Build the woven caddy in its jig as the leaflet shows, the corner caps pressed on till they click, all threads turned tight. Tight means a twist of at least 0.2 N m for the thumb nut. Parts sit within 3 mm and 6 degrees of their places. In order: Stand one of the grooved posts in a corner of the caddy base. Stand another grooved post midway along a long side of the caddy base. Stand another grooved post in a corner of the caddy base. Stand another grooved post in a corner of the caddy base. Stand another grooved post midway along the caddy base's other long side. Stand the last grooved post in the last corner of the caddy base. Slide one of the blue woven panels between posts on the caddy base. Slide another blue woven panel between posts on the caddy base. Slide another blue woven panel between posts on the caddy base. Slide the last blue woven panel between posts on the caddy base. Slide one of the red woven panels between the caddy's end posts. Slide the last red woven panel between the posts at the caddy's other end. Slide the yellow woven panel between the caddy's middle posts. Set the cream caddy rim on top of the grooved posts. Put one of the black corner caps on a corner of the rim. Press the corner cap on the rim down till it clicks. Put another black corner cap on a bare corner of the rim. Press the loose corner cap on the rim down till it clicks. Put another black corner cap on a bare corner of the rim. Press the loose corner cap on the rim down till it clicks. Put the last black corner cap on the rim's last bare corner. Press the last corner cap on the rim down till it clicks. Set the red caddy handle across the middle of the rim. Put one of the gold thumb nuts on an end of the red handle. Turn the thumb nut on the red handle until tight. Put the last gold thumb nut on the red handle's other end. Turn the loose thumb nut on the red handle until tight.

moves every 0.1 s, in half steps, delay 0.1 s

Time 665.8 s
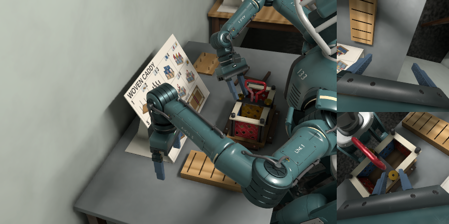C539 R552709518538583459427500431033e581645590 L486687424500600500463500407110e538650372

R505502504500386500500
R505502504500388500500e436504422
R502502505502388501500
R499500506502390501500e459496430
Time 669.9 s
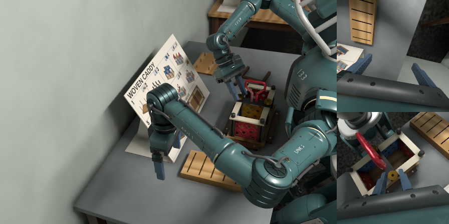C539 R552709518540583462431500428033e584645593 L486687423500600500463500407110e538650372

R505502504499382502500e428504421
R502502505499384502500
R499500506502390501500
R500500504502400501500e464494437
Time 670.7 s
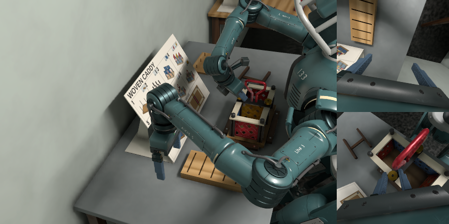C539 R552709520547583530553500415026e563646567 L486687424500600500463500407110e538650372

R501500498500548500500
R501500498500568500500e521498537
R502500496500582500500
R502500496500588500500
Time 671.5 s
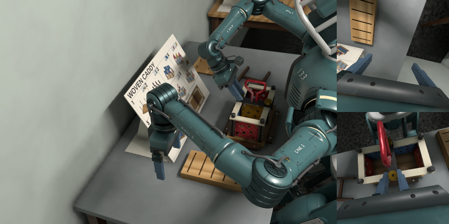C539 R552710519550583476456500410023e573646584 L486687423500600500463500407110e538650372

R499498497500586500500
R498498499500576500500
R498498499500558500500
R498498499500540500500e534488517
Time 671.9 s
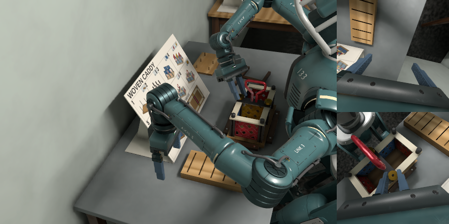C539 R552710518528583452414500449023e587645595 L486687424500600500463500407110e538650372

R500498500500520500500
R500498500
hold
hold
R500498500500514500500
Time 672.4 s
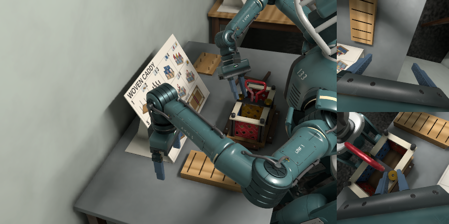C539 R552710518522583449408500461023e591643598 L486687424500600500463500407110e538650372

R498498499500528500500
R498498499498536499500
R498498499498534499500
R500498500500522500500
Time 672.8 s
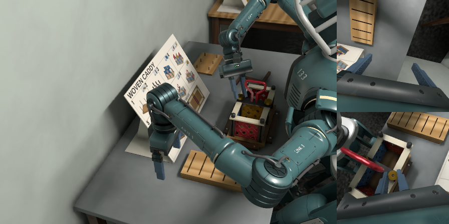C539 R552710518513583446403500476023e595642599 L486687424500600500463500407110e538650372

hold
hold
R500498500501514498500e511488500
R500498500501530498500
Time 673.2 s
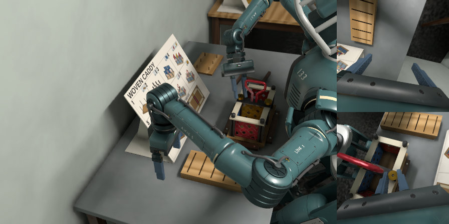C539 R551710518507583445401500486023e598641600 L486687424500600500463500407110e538650372

R499498502500536500500
R499498502498534499500
R500498500498522499500
R500498500
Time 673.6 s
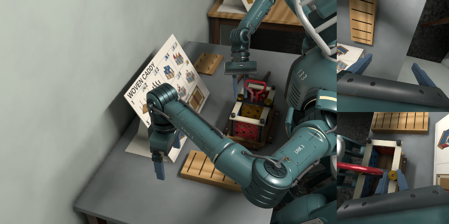C539 R551710518496583444400500507023e602638601 L486687423500600500463500407110e538650372

hold
hold
R502498501500486500510
R502498501501466498500e477516499
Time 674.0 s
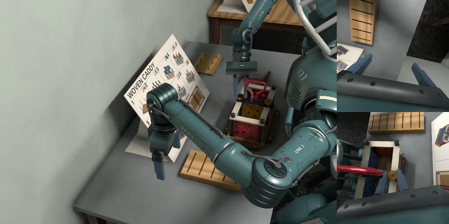C539 R551709518495583445400499508023e602638601 L486687424500600500463500407110e538650372

R502498501501440498500
R503500499500420500500
R504502500500404500500e421530466
R504502502500394500500
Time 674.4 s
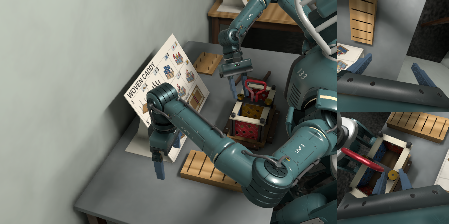C539 R552709518519583448406500465033e594642599 L486687424500600500463500407110e538650372

R504500502500390500500e412516438
R505502504500392500500
R505500504500398500500e432506431
R502502505500406500500
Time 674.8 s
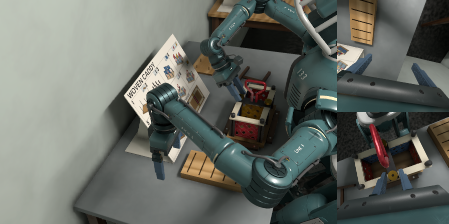C539 R552709519550583476457500410033e577646587 L486687423500600500463500407110e538650372

R501500503500428500500
R501500503500454500467
R499500502500490500500
R500500500500520500500e511494514
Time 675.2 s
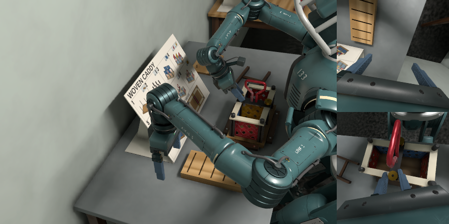C539 R553709519556583500501500400024e568648577 L486687423500600500463500407110e538650372

R501500498500552500500
R499500497500574500500
R499500497500590500500e556492562
R499500497500596500500
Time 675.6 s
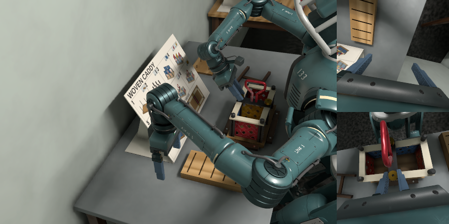C539 R552709519552583479462500407023e572647583 L486687424500600500463500407110e538650372

R497500497500594500500
R496500498500588500500e568486549
R498500499501570498500
R498500499501550498500
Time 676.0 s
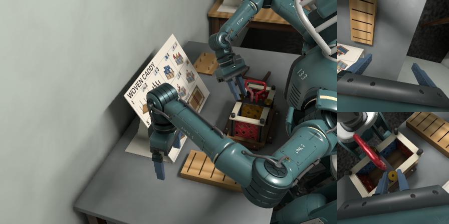C539 R552709518529583453416499446024e586645595 L486687424500600500463500407110e538650372

R499500502501526498500
R499500502500512500500
hold
hold
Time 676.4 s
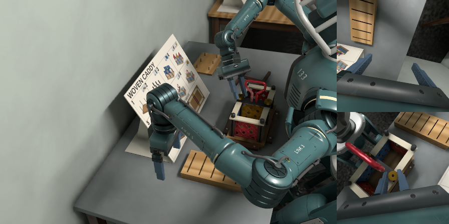C539 R552709518522583449408500460024e591644598 L486687423500600500463500407110e538650372

R499500502500516500500
R499500502500530500500
R499500502500538500500
R500500500500534500500e527482508
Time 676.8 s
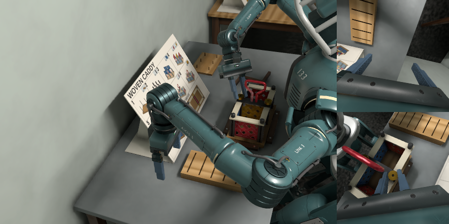C539 R552709518513583446403500476024e595643600 L486687424500600500463500407110e538650372

R500500500500522500500
hold
hold
hold
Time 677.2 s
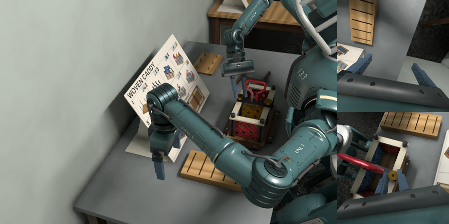C539 R551709518508583445401500486024e597641600 L486687423500600500463500407110e538650372

R500500500500514500500
R500500500501528498500
R500500500500536500500
R499500502500534500500
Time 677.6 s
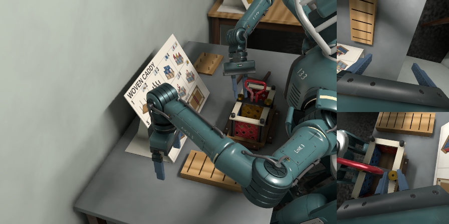C539 R551709518499583444400500501023e600639601 L486687423500600500463500407110e538650372

R499500502498524499500
hold
R502500501501506498500
hold
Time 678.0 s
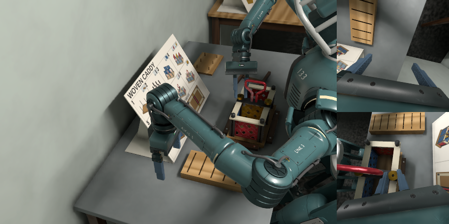C539 R551709518494583444400499510023e602638601 L486687423500600500463500407110e538650372

hold
R502500501501504498510
hold
hold
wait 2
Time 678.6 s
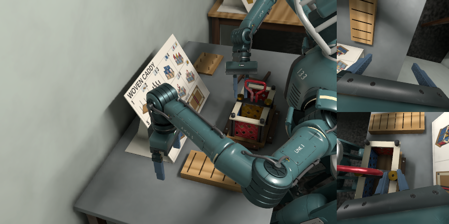C539 R551710518494583445401500511028e602637601 L486687424500600500463500407110e538650372

R499498502
R497496501
R497486512
R491470525
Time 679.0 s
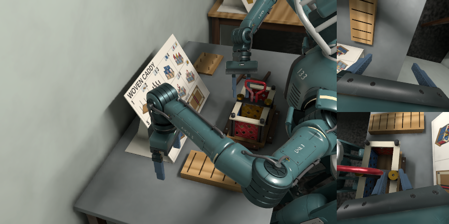C539 R551709518494583445401500512033e602637601 L486687424500600500463500407110e538650372

R475456542
R463446554500500500537e525500509
R474434559e534496508
R494424559e545494511
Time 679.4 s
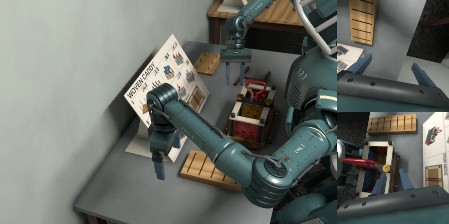C539 R546697529494583445401500512045e609637603 L486687423500600500463500407110e538650372

R511420555e552496512
R517422551e548498510
R518434543500498500500e541498507
R515446535
